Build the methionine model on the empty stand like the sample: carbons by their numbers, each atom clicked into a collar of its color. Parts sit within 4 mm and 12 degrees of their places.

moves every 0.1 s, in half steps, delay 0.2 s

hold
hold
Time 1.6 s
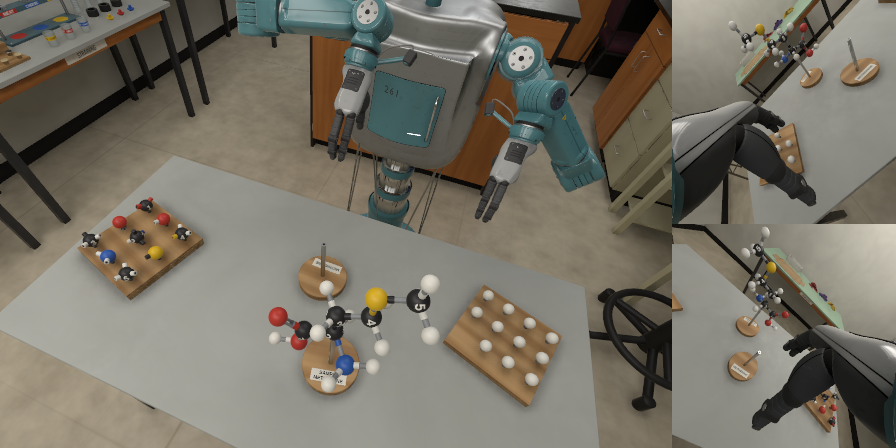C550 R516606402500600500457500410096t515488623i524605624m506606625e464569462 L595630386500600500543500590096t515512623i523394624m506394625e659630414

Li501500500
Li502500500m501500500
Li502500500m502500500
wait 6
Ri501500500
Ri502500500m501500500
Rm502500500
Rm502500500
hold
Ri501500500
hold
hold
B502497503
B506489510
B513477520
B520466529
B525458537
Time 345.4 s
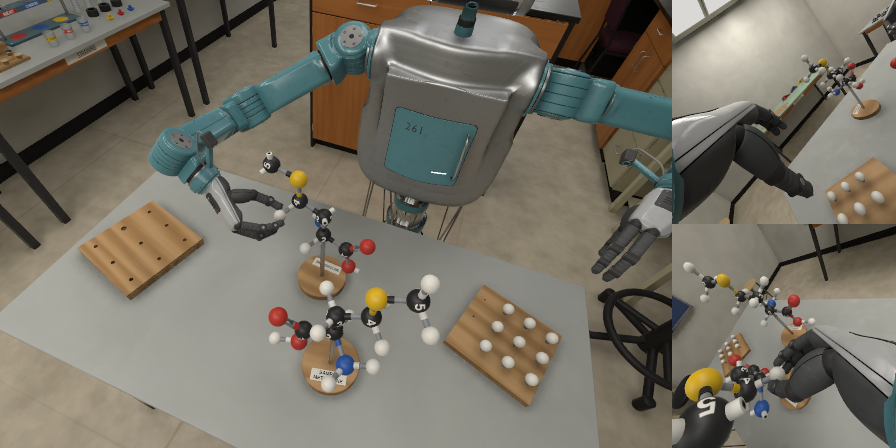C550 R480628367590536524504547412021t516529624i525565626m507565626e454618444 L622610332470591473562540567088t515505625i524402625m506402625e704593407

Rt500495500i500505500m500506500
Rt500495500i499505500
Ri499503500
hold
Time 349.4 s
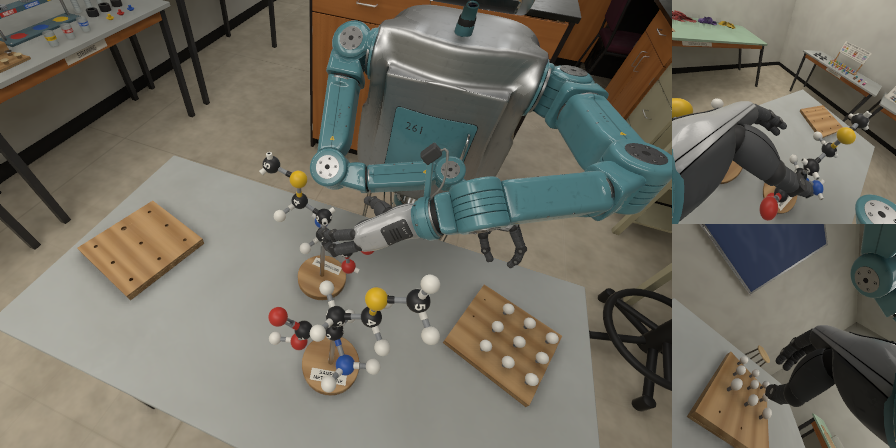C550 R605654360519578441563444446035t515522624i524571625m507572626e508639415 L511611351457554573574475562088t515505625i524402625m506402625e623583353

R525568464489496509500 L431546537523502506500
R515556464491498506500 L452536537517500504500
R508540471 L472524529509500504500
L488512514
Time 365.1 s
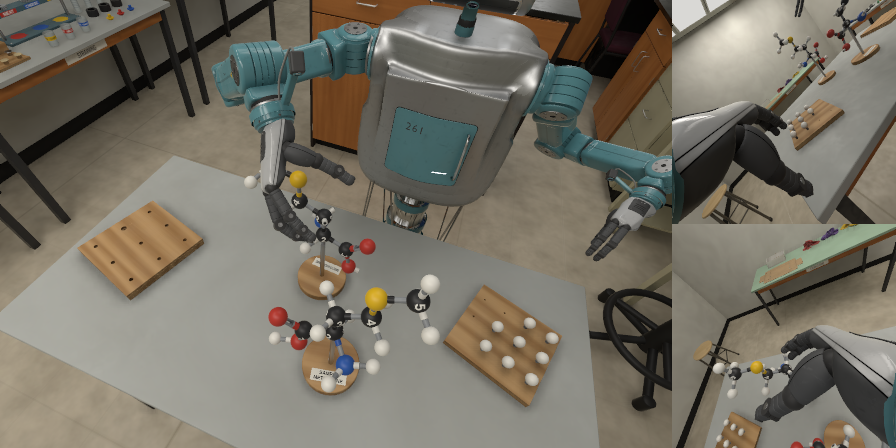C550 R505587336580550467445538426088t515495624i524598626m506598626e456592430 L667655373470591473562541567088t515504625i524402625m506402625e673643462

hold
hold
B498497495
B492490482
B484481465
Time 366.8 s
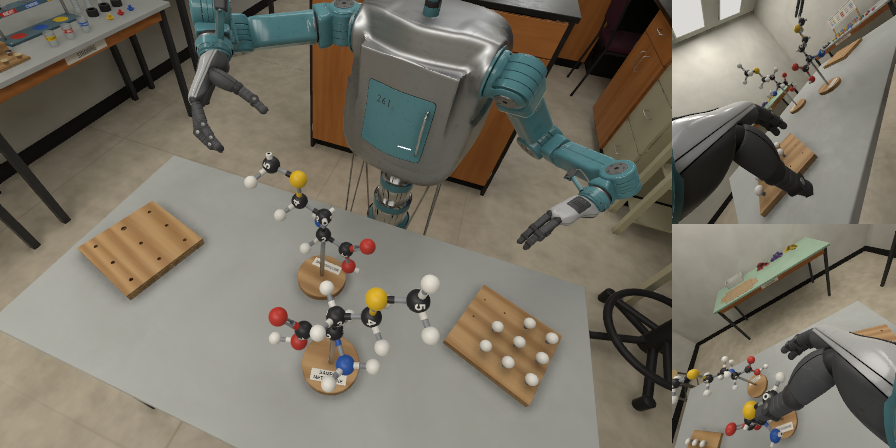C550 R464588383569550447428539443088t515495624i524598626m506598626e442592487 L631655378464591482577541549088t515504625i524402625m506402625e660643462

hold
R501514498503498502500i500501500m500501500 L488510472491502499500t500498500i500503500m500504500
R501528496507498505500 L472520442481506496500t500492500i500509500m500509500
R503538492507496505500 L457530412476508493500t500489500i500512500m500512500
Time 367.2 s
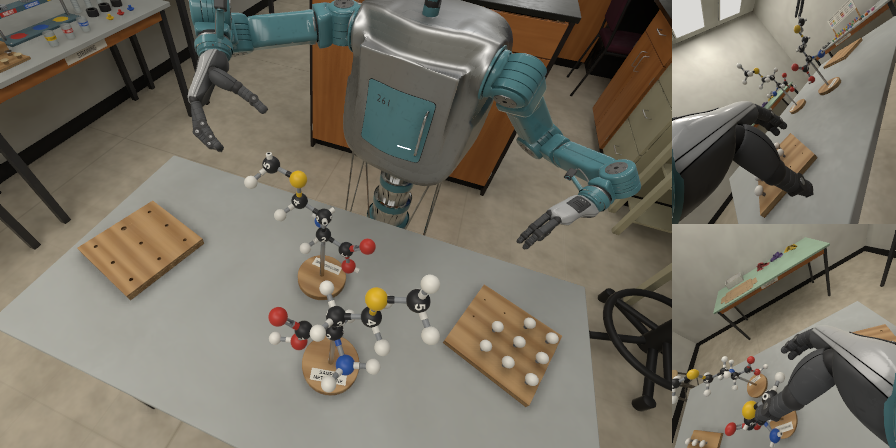C550 R464588384569550447428538443088t515495624i524598626m506598626e442592487 L630655377464591481578541548087t515504625i524402625m506402625e660643462

R503538492508496503500 L444534398474508489500t500490500i500512500m500512500
R505538493506498502500 L436536395473508486500t499490500i500512500m500512500
R505534493505498503500 L434536398473510483500t499491500i500512500m500512500
R507530493505498503500 L442536411475508483500t500491500i500511500m500511500
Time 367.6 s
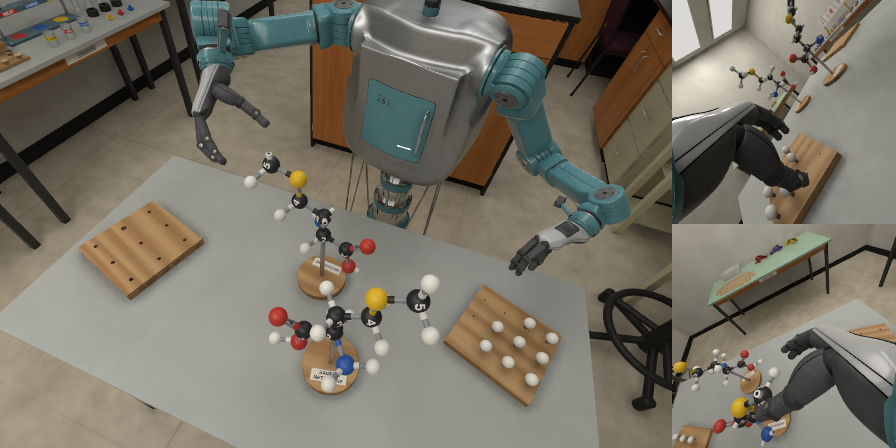C550 R465595383568554451428540443089t515495624i524599626m506599626e442594485 L620661358467589468582544536063t516493625i524416625m506416625e657648450

R510524492505498503500 L452534428479508485500t500491500i500505500m500505500
R513520492 L466536447484506489500t500500499m501500500
R513514492 L476538464488504492500t501492499i499506499m500505499
R509508494 L488526482t500499500i500502500m500502500
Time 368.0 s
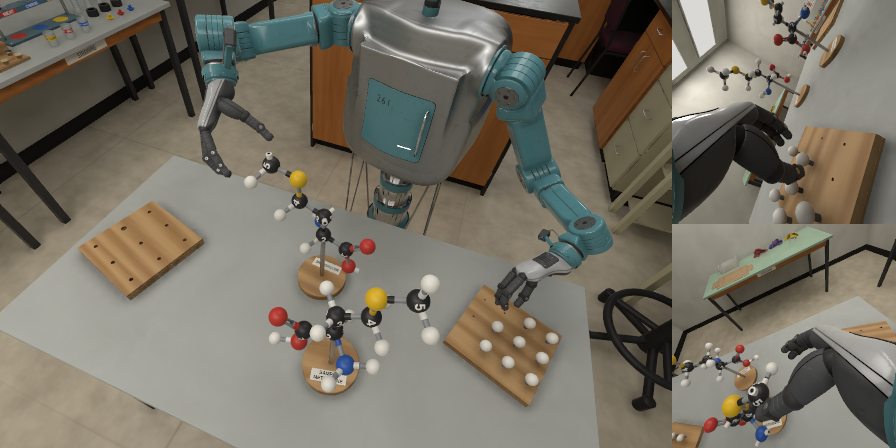C550 R466601381568557454428540443089t515495624i524599626m506599626e443596484 L609669341474586456589539524041t515482625i524427626m506427625e653652434

L496508495497500498500t500495500i500501500
L500500500t500490498i500504499m500504499
Lt501478495i499510498m500510497
Lt500501500i500499500m500499500
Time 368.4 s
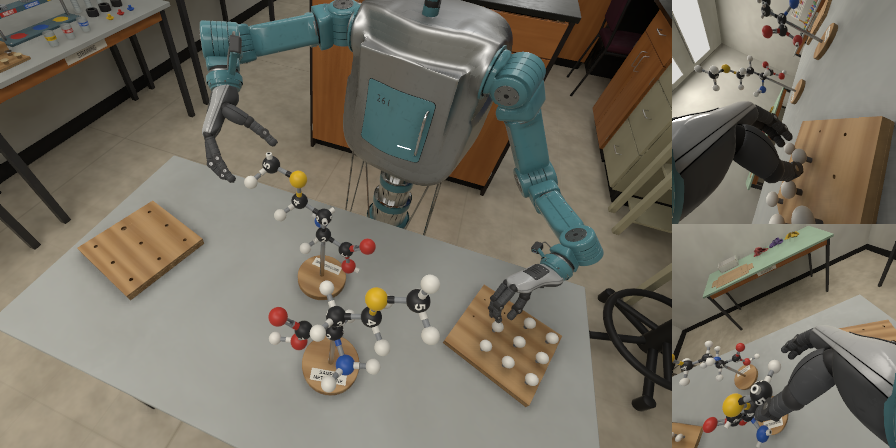C550 R468603380568557454428540443089t515495624i524599626m506599626e443596483 L607673337476584452590538521035t515479624i524429625m506429625e650653431

Li500495501
hold
hold
hold
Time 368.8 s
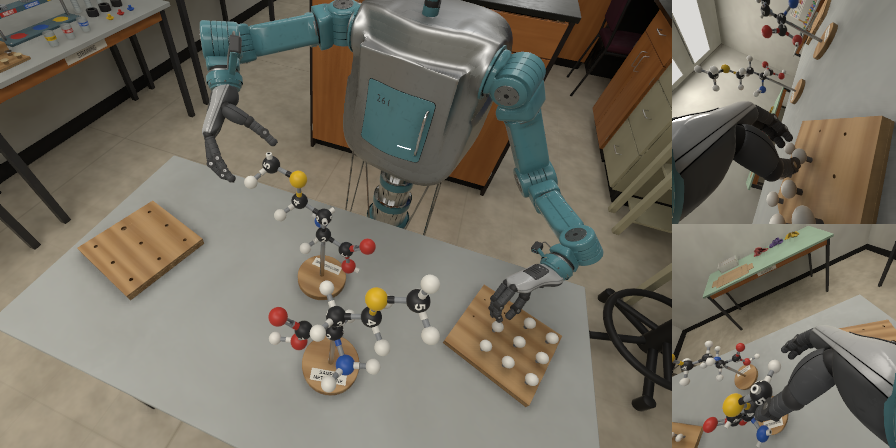C550 R468603380568557454428540443089t515495624i524599626m506599626e443596483 L607673337476584452590538521030t515475624i524430625m506430625e650653431

hold
hold
R501500498
L501500498
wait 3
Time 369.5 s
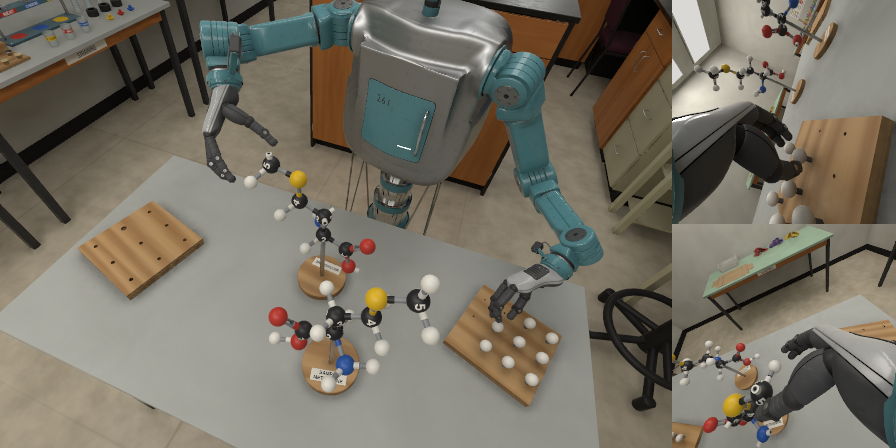C550 R468603380568557454428540443089t515495624i524599626m506599626e443596483 L607673337476584452590538521034t515478624i524429625m506429625e650653431

L500504500
L499506497
hold
hold
hold
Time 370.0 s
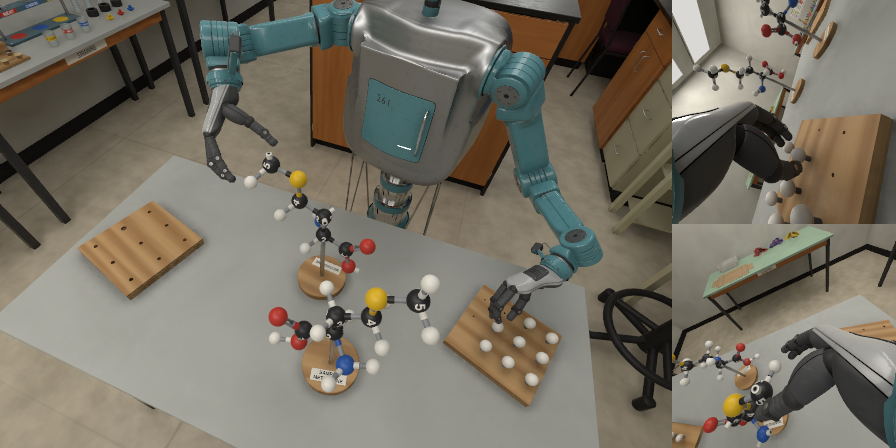C550 R468603380568557454428540443089t515495624i524599626m506599626e443596483 L607674337476584452590538521034t515478624i524429625m506429625e650653431

R503502499
R505502496
hold
R501502498
hold
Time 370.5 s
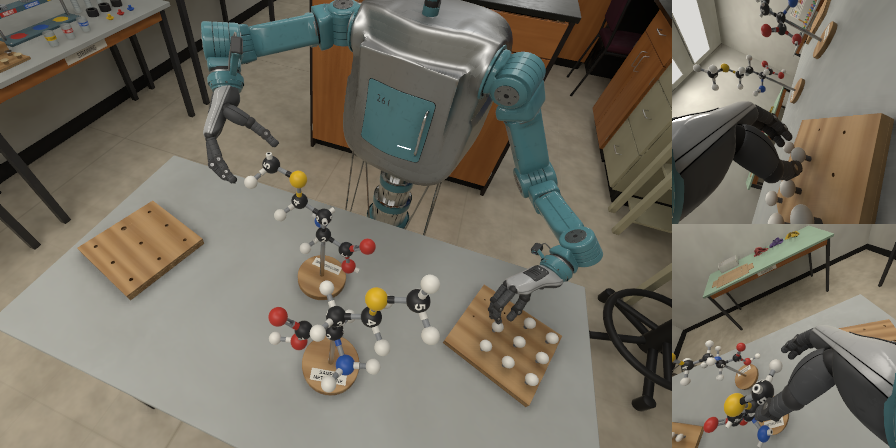C550 R469603380568557454428540443089t515495624i524599626m506599626e443597482 L607674337476584452590538521034t515478624i524429625m506429625e650653431

hold
hold
R506506495 L498508496
R515512489 L497516491
R520516485500498500500 L495520487
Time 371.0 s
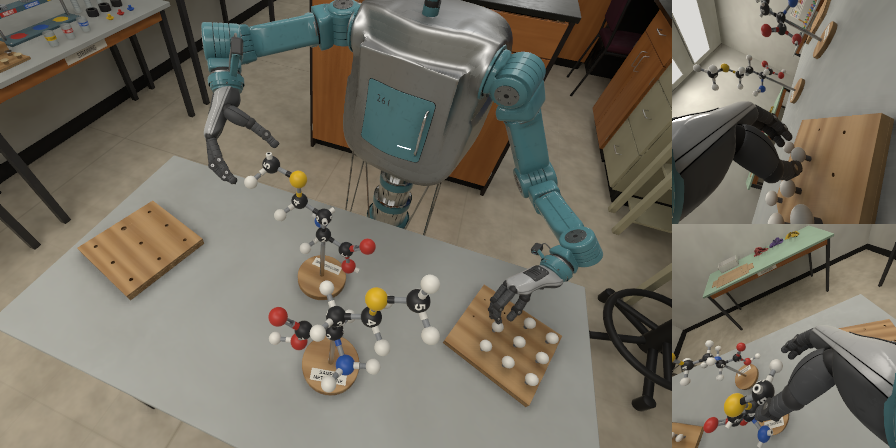C550 R469603379568557454428540443089t515495624i524599626m506599626e444597482 L607674337476584452590538521034t515478624i524429625m506429625e650653431

R519516486 L494520488
R510512492 L496514492
R504504498
L500500500
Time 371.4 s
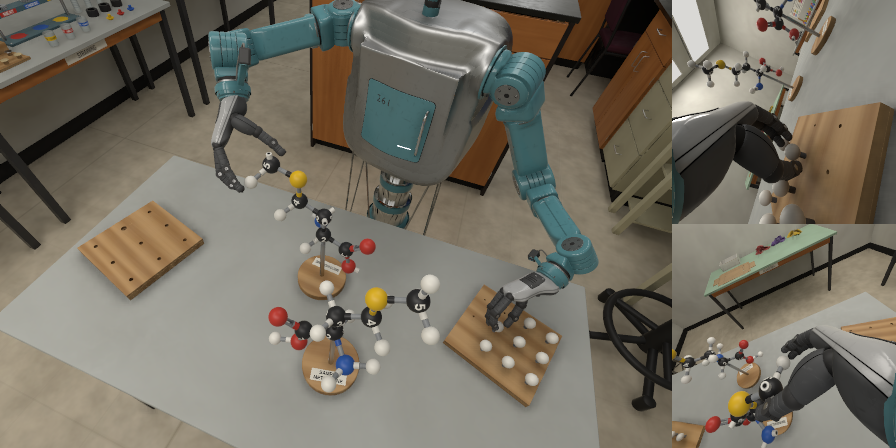C550 R472606377568557455428540443089t515495624i524599626m506599626e445598480 L606678334476584452590538521034t515478624i524429625m506429625e649654429

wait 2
R503502499t500505500i500496500m500495500 L498502499t500495500i500505500m500505500
R504504498t500511500i500490500m500489500 L499504497t500490500i500510500m500510500
Rt500511500i500490500m500489500 L499504497t500496500i500501500m500501500
Rt500502500i499500500m500499500 Lt500501500i500501500m500501500
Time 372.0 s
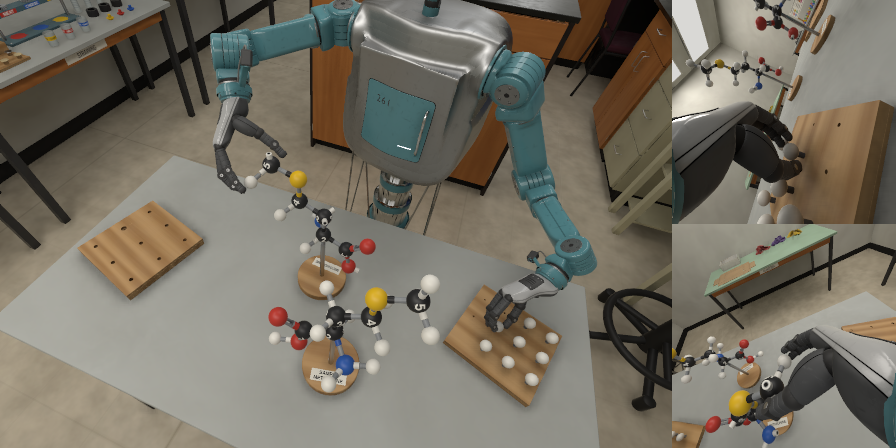C550 R473607377568557454428540443083t515498625i524596626m506596626e445598479 L606678334476584452590538521029t515476624i524432625m506431625e648654429

Rt501514501i499497501m500495500 Lt500502500i500501500m500503500
Rt502529499i499489501m500488499 Lt500497500i500504500m500503500
Rt502540495i499481500m500481497 Lt501492499i500505499m500504499
Lt500496500i500503500m500502500
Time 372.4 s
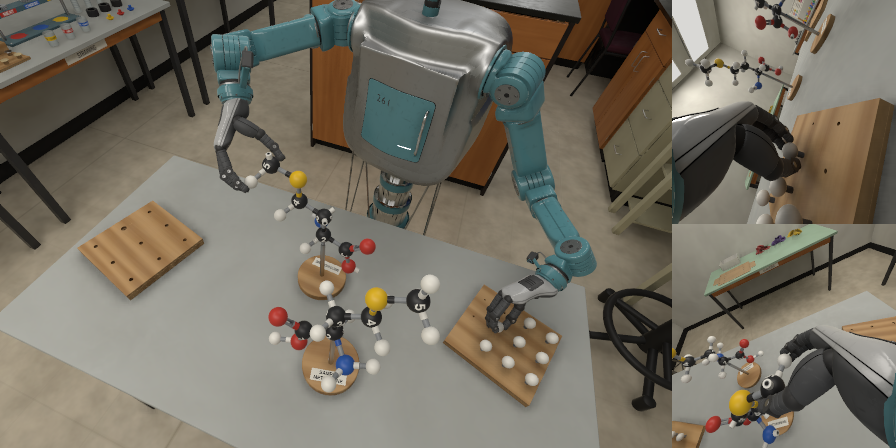C550 R473607376568557454428540443073t515504625i524592626m506591626e445599479 L606679334476584452590538521023t515474624i524435626m506436625e648654428

Rt502539493i498480499m500480496 Lt500498499i500502499
Lt500495499i499504499m500503499
Lt501493498
Rm501481497 Lt501492498i499504499m500504498
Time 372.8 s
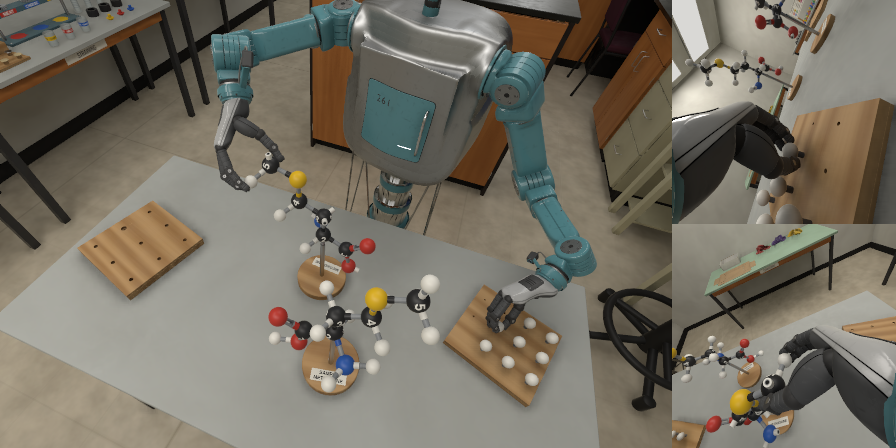C550 R473607376568557455428540443069t515506625i525590626m505589625e445599479 L606679334476584452590538521020t515472624i524437625m506437625e648654428

Rt502538493 Lm500503499
Li499505499
Rm501482497
hold
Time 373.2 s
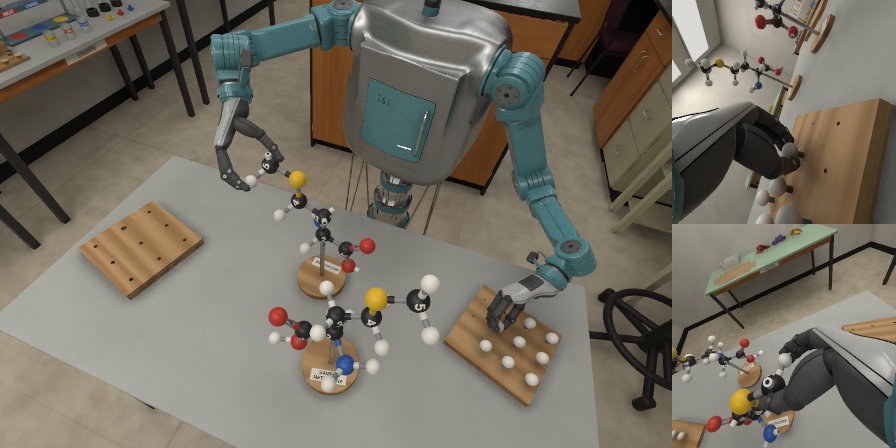C550 R473607376568557455429540443068t515506625i525590626m505589625e445599479 L606679334476584452590538521019t515471624i524437625m506438625e648654428

Rt501520499i499490500m501491499 L499486502
Rt500500501i500499500m500499500 L499462502501502498500
Rt500499500i500501500m500501500 L488444511501508496500
Rt500499500i500502500m500502500 L465440527501518491500
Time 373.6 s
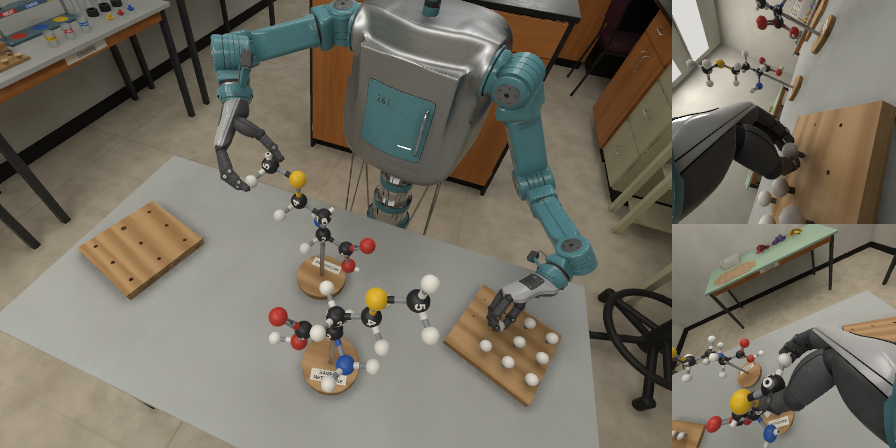C550 R473607376568557455429540443069t515505625i525591626m505589625e445599479 L606677334476585452590537521019t515471624i524437626m506438625e648654428

Ri500503500m500503500 L434452549500526486500e512490486
Rt500499500i500503500m500503500 L406472569500530483500e501498491
Rt500491500i499508500m500508500 L389490579497530483500e492504494
Rt500490499m501507500 L381500581493530483500e482508490
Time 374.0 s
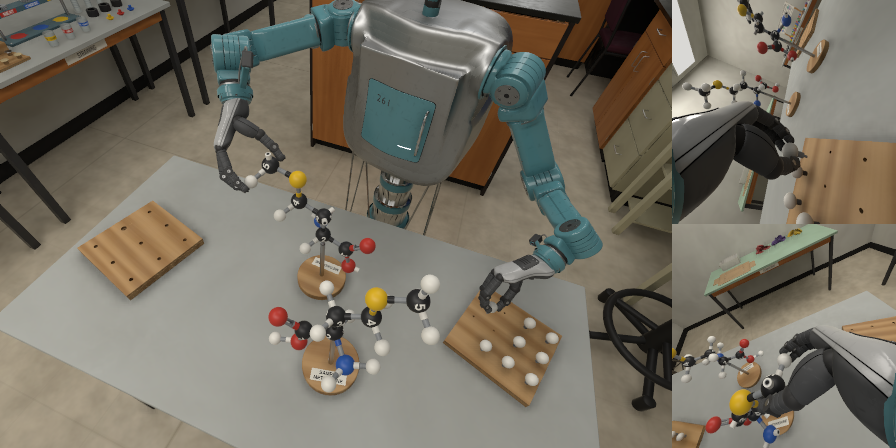C550 R473607376568557455428540443075t515503625i525593626m505592625e445599479 L596666341477587456595530508019t515471624i524437626m506438625e652651426

R499498502t500494499i499503499 L378504581491530482500e473512483
R494494505 L377506580488530482500e460516477
R490490508 L377504580485530483500e446522472
R487488508 L375502579483530483500e431526469
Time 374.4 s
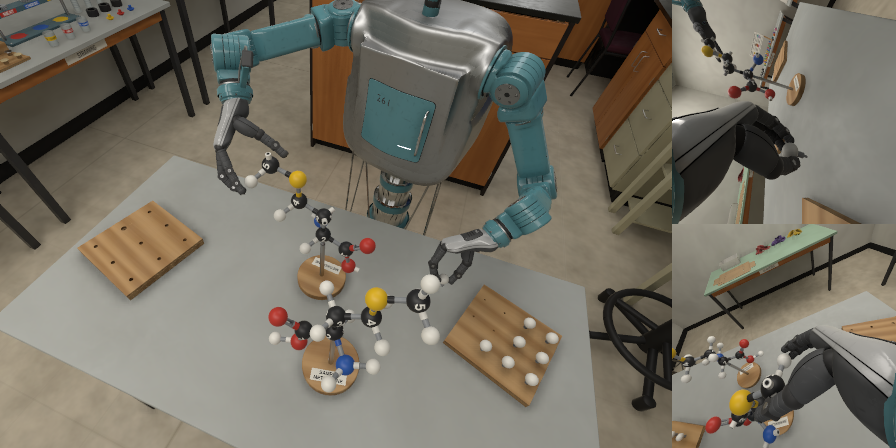C550 R473607377568557454428540443090t515494624i524599626m506599625e445598479 L572666358480587456598516487019t515471624i524437626m506438625e649653424

R484488509 L374498576480528484500e414526470
R484488509 L374492576475528483500e398524471
R486488510499498502500 L374486576471528482500e387518473
R489488509499496504500 L374480573466528482500e377510478
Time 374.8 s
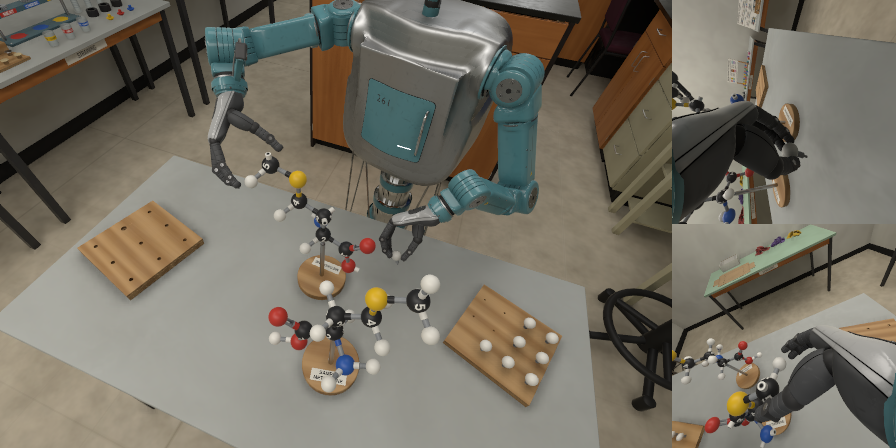C550 R470604378568557454428540443090t515494624i524599625m506599625e444597481 L546666374481583448594500466019t515471624i524437626m506438625e634658418

R492488509497492508500 L375472572462526481500e373496473
R494488508496490509500 L377462573458526483500e377474446
R497488508496490512500 L382452569454526485500e380448424
R500486507495490514500 L389448562449524486500e376438441
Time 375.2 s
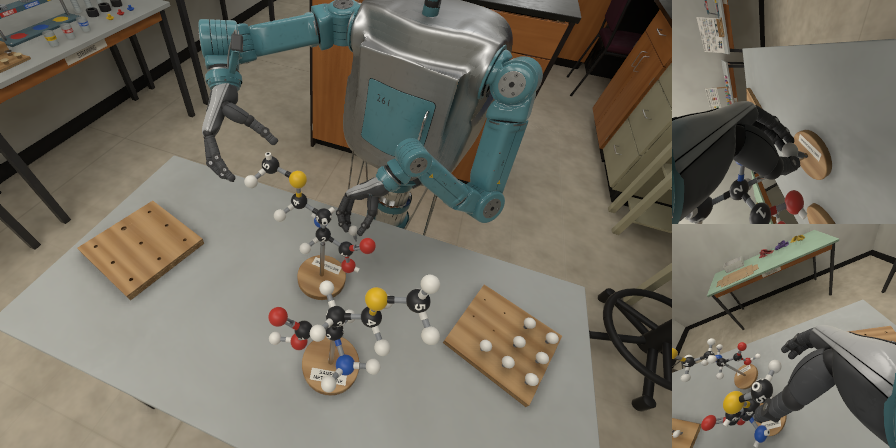C550 R468602380568559456429536439090t515494624i524599625m506599625e443596482 L520661389480570431585477452019t515471624i524437626m506438625e609660413

R504486508494488515500 L399442554448522488500
R505486511493486517500 L409436551445520491500
R505486511492484522500 L420430545445518496500e401428485
R508484510493482524500 L431428537443516497500e409404466
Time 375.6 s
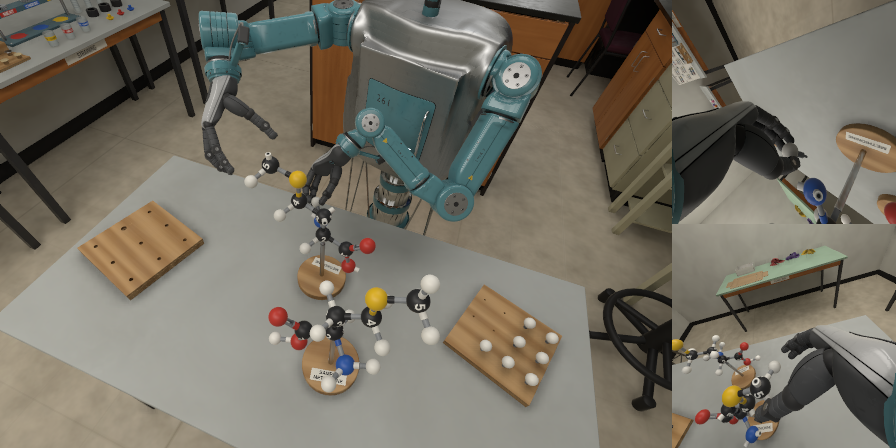C550 R468599382565565460431527433090t515494624i524599625m506599625e443595483 L497648401473543414573451453019t515471624i524437626m506438625e583649402

R510484510493480524500 L441430525444514500500e422390461
R509486511492480526500 L450430516443514502500e437392468
R509488511493482524500 L462434503445512506500e458414476
R508488510494484523500 L473438486447512507500e485450480
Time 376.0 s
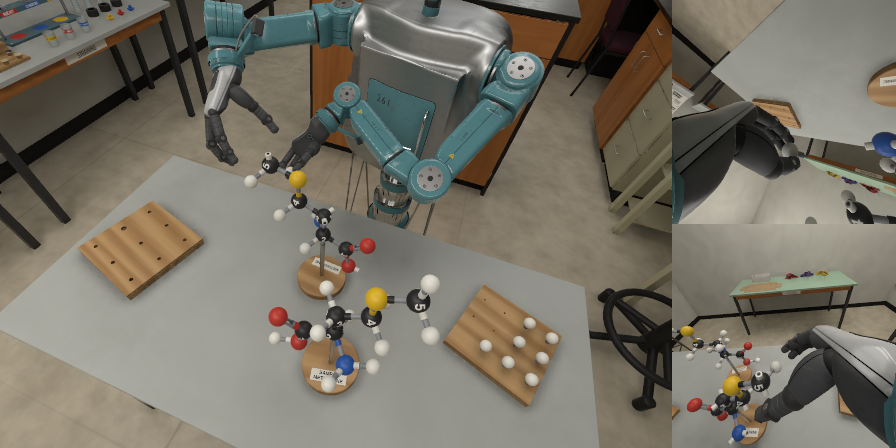C550 R469596384558573464437511423090t515494624i524599625m506599625e442593485 L483632407464505407569434470019t515471624i524437626m506438625e563631398

R505490506494486520500 L484446470453512509500
R507492505495488518500 L495454455461510507500t500493499
R505494503496488517500 L502464448471506507500
R503496502496490517500 L504472445481504504500
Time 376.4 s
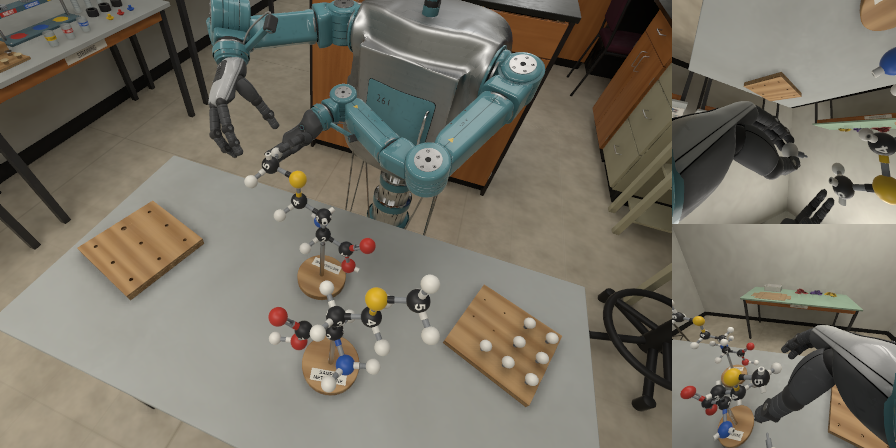C550 R470595386549580466446498416090t515494624i524599625m506599625e442592486 L477618404457469415571430490019t515471624i524437626m506438625e559617393

R503498502496492512500 L504482459489502502500
L502490480
hold
hold
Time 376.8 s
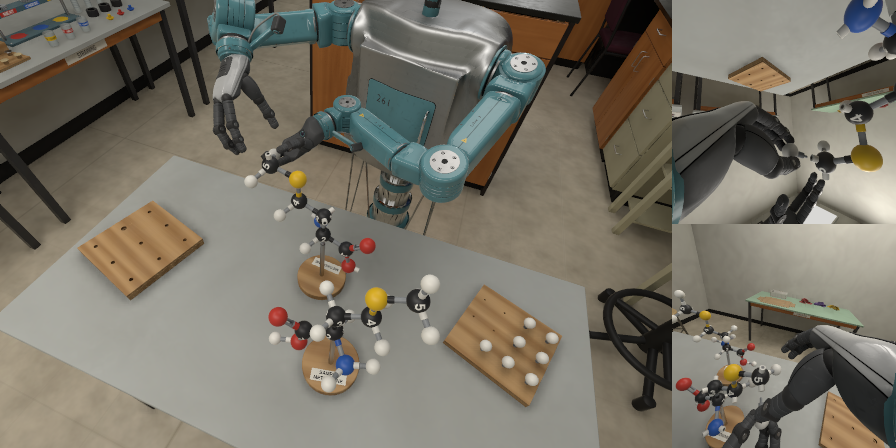C550 R471594387543584467452490413090t515494624i524599625m506599625e442591486 L478612395456458421572431497019t515471625i524437626m506438625e564613385

hold
hold
L497502498499496502500
L492502494501494503500
L495502494
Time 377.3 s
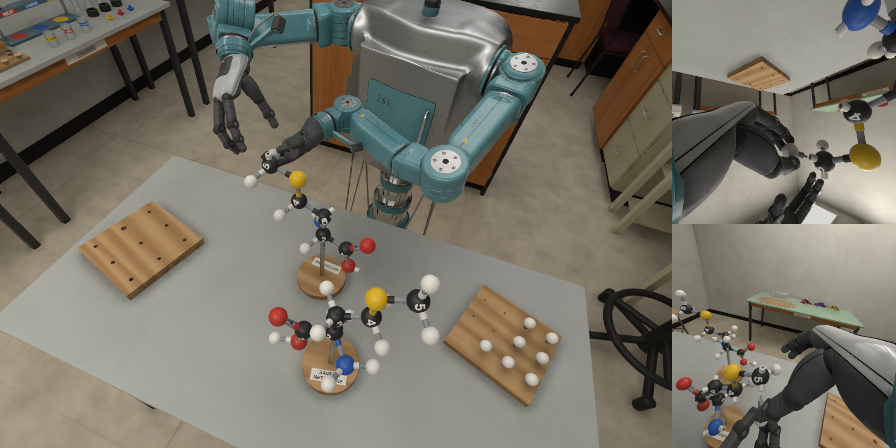C550 R471594387543584467452490413090t515494624i524599625m506599625e442591486 L478612395456458421572431497019t515471625i524437626m506438625e564613385

L499500494500498500500
R500500500 L501498496
hold
L501498496
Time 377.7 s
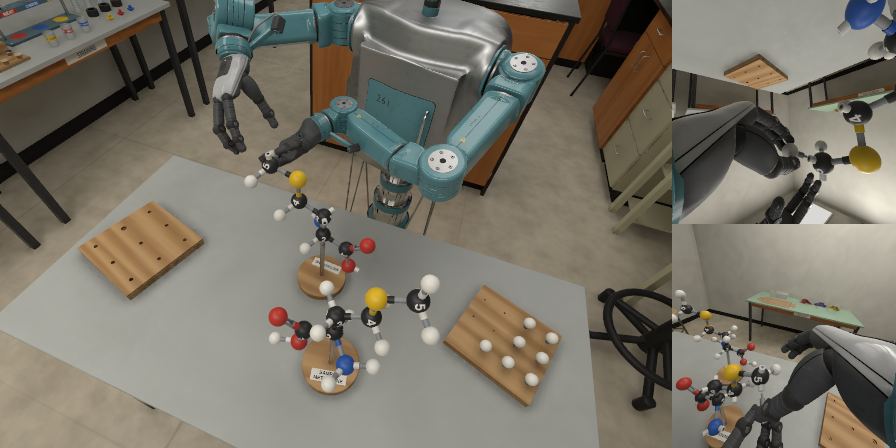C550 R471594387543584467452491413090t515494624i524599625m506599625e442591486 L477612393459457419573432499019t515471625i524437626m506438625e563613386

L502498494
L501496491
L501496491
L500500493493500500500
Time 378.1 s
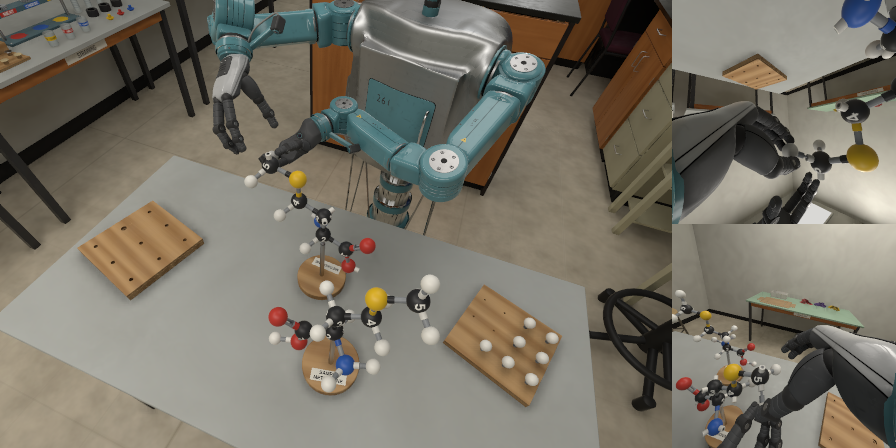C550 R471594387543584467452491413090t515494624i524599625m506599625e442591486 L477612393459457419573432499019t515471625i524437626m506438625e564613385

L501504496488500499500
L499504497490500500500
L501502498496500499500
hold
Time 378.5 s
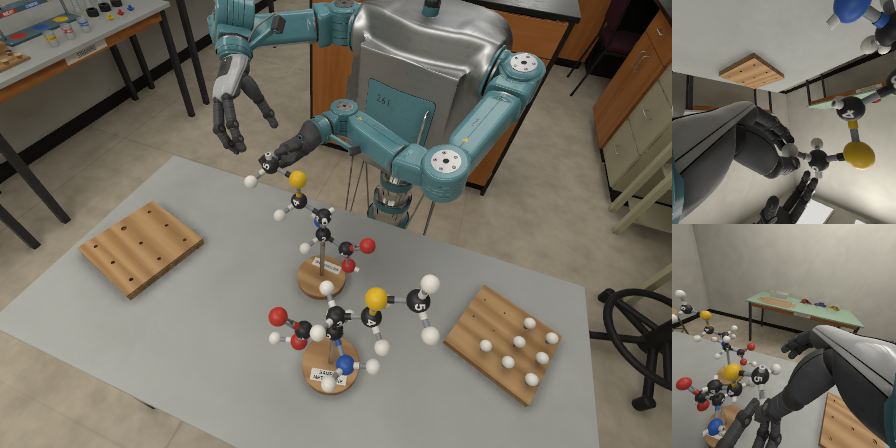C550 R471594387543584467452491413090t515494624i524599625m506599625e442591486 L477612391459454421573432502019t515471625i524438625m506438625e565612384

hold
hold
R503500499499496504500t500501500i500499500m500499500 Lt501496499i500502500m500501500
R504500501498492510500 Lt501500500i500500501m500501500
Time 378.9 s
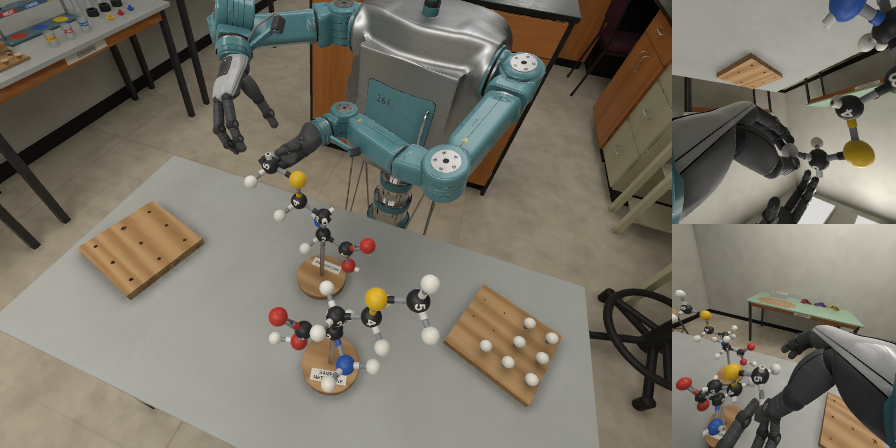C550 R471594387543584467452491413090t515494624i524599625m506599625e442591486 L477612391459452422573432504019t514471625i523438625m506438625e565612384

R506500502496488512500 Lt500501500i500499500m500499500
R506500502496488512500 Lt500502500i500498500m500498500
R508500503495488514500e498494506 Lt500502500i500498499m500497500
R508500503496486517500 Lt500503500i500497500m500497500
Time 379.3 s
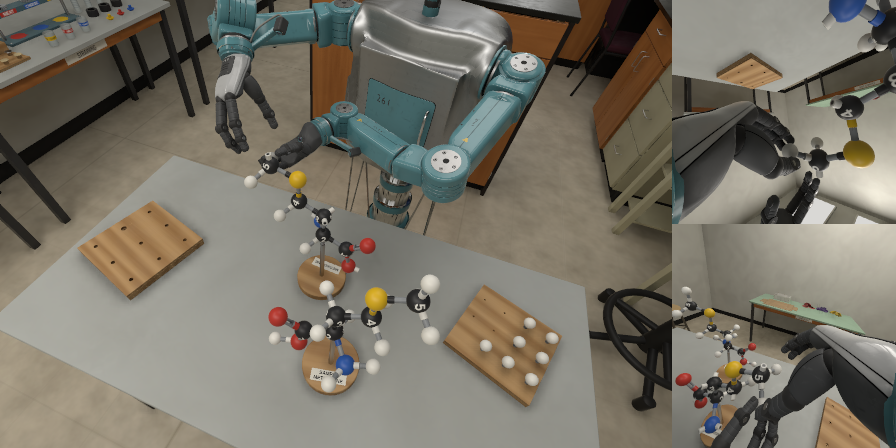C550 R471594387540586468457487411088t515495624i524598625m506598625e442591486 L477612391459452422573432503021t515473625i524437626m506437625e565612384

R509500504495484518500 Lt500505500i500493500m500494500
R509500504494482520500 L501502503t501504500i500494500m500494500
R509502504494482520500 L505506511t501502500
R510502502494484520500 L511512522
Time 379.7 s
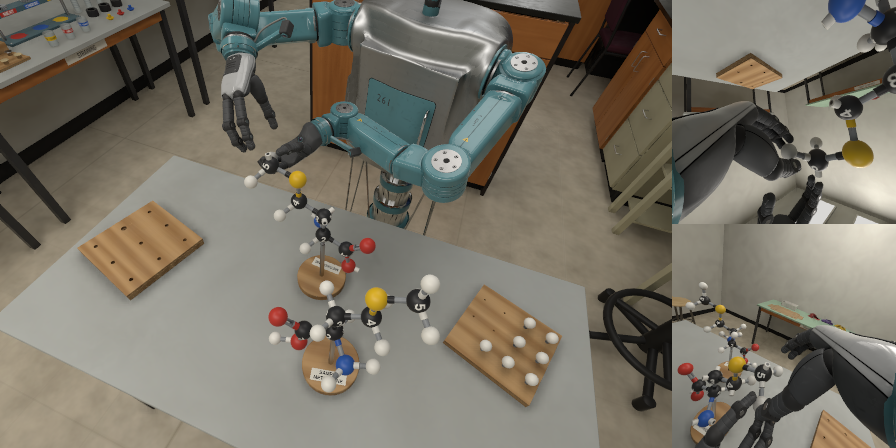C550 R473594388533589469468479407088t515495624i524598625m506598625e442590487 L477612391459452422573432504028t514476625i524433626m506433625e565612384

R510502502494484520500 L515516527502500501500
R509500504494484520500 L519518525506500502500
R508502503492484519500 L527518517512498504500
R507502500493486517500 L540520508520494506500
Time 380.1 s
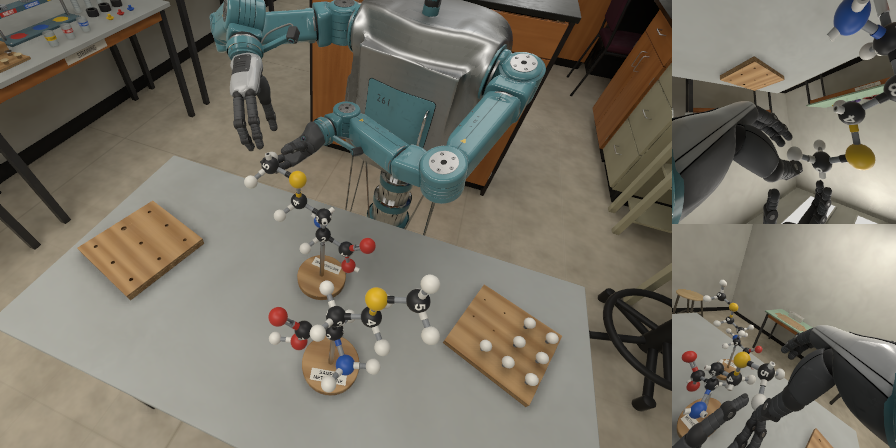C550 R475595389523592468483471406088t515495624i524598625m506598625e441590487 L479614395459453422573432503035t515478625i524429626m506429625e564614385

R506504499494488515500 L558526497529490511500
R506504499495490514500 L577536483537488513500
R504506501496492512500 L597546465542486517500e574542474
R506506499495492511500 L609552451545482519500e597542470
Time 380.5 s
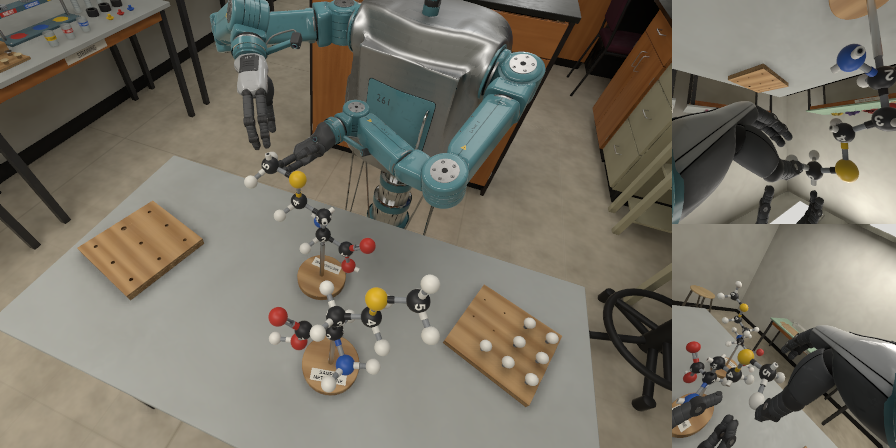C550 R476595389515593466497466406088t515495624i524598625m506598625e441590488 L488619396464463415576435496035t515478625i524429626m506429625e568620385

R504510498496492509500 L613558442544480521500e611540473
R502512497496494509500 L612560437541478518500e624534476
R502516494498496506500 L610562433538476519500e631524483
R503518492 L608562431536476518500e633510490
